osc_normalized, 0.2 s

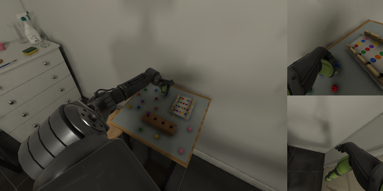R 465 -266 394, 0 0 -100, 100 0 0, 96, tips 15 -12 123, 21 106 124, 4 106 125, -13 107 122, -28 104 102. L 567 459 14, 4 -15 -99, -96 -26 0, 4, tips 15 -32 124, 16 -59 125, 7 -43 71, -9 -40 63, -21 -39 57. Base. Head 51 46. Camera 73 63 635, 43 55 -72, 78 -62 0

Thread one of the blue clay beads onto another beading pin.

[0.000, 0.000, 0.000, 0.000, 0.000, 0.000, -1.00, 0.000, 0.000, 0.000, 0.000, 0.000, 0.000, 0.000, 0.000, 0.000, 0.000, 0.000, 0.000, 0.000, 0.000, 0.000, 0.002, -0.004, 0.010, 0.000, 0.000, 0.000, 1.00, 0.001, -0.008, -0.003, 0.000, 0.000, 0.000, -0.001, -0.001, -0.014, -0.006, 0.000, -0.016, 0.001, -0.006, -0.014, 0.000, 0.000, 0.000, 0.000, 0.000]
